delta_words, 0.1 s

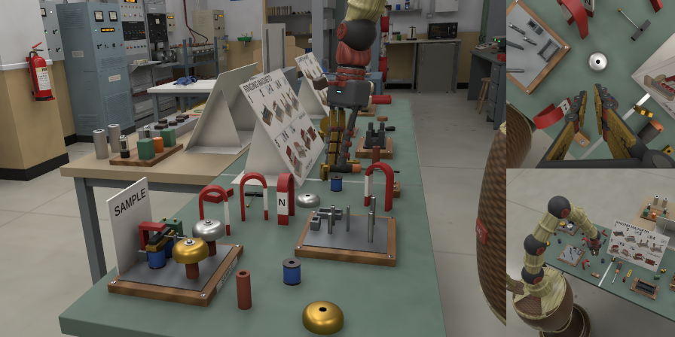R 184 297 978, -14 99 -9, -48 1 88, 14. Base. Camera 400, -1 31 95, 100 5 0

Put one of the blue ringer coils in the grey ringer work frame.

R right 6 down 17 away 41 cw 8 open 38 B500500500
